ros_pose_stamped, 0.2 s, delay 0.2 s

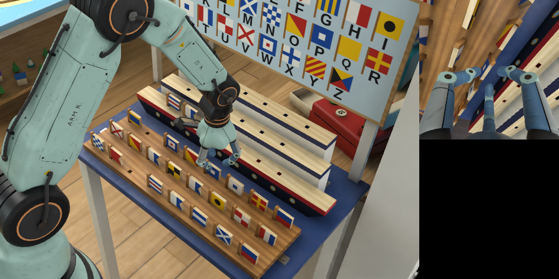R 425 -45 844, 8 5 -100, 100 0 8, 35, tips 0 -25 146, 22 13 147, -22 13 146. Base. Camera -236 -592 1733, 55 47 -69, 67 -74 2
pose: {position: {x: 0.4248, y: -0.0454, z: 0.8440}, orientation: {x: 0.705, y: 0.708, z: 0.046, w: 0.009}}
gripper: {position: 0.0347}
thumb: {thumb_x: 0.0000, thumb_y: -0.0255, thumb_z: 0.1465}
index: {index_x: 0.0218, index_y: 0.0129, index_z: 0.1465}
middle: {middle_x: -0.0219, middle_y: 0.0127, middle_z: 0.1464}
base: {forward: 0.0000, left: 0.0000, turn_left: 0.000}

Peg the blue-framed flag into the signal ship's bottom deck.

pose: {position: {x: 0.4267, y: -0.0448, z: 0.8214}, orientation: {x: 0.705, y: 0.708, z: 0.046, w: 0.009}}
gripper: {position: 0.0046}
thumb: {thumb_x: 0.0000, thumb_y: -0.0116, thumb_z: 0.1437}
index: {index_x: 0.0075, index_y: 0.0042, index_z: 0.1430}
middle: {middle_x: -0.0076, middle_y: 0.0049, middle_z: 0.1429}
base: {forward: -0.0001, left: 0.0000, turn_left: 0.000}
